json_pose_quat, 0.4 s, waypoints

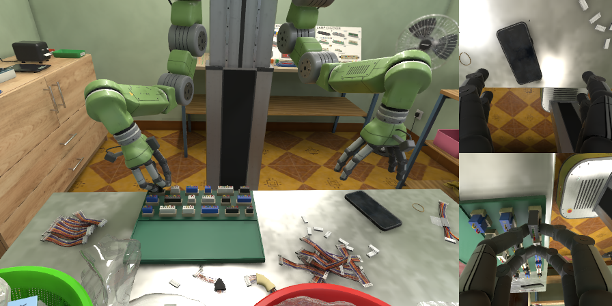R 434 -243 52, -1 40 -92, -100 3 2, 8, tips 18 -12 146, 18 12 144, -18 5 145, -18 -4 146. L 467 302 117, 0 0 -100, 0 -100 0, 126, tips 18 74 147, 18 -74 147, -18 -74 147, -18 74 147. Base. Camera 998 -104 490, -85 6 -51, 5 100 4
{"right": {"position": [0.434, -0.243, 0.052], "rotation": [0.138, -0.678, 0.706, 0.150], "gripper": 0.008, "thumb": [0.018, -0.012, 0.146], "index": [0.018, 0.012, 0.144], "middle": [-0.018, 0.005, 0.145], "ring": [-0.018, -0.004, 0.146]}, "left": {"position": [0.467, 0.302, 0.117], "rotation": [0.000, -1.000, 0.000, 0.001], "gripper": 0.126, "thumb": [0.018, 0.074, 0.147], "index": [0.018, -0.074, 0.147], "middle": [-0.018, -0.074, 0.147], "ring": [-0.018, 0.074, 0.147]}, "base": [0.000, 0.000, 0.000]}

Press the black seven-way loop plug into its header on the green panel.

{"right": {"position": [0.435, -0.242, 0.056], "rotation": [0.139, -0.679, 0.705, 0.151], "gripper": 0.000, "thumb": [0.018, 0.015, 0.130], "index": [0.018, -0.024, 0.122], "middle": [-0.018, -0.030, 0.119], "ring": [-0.018, 0.032, 0.117]}}
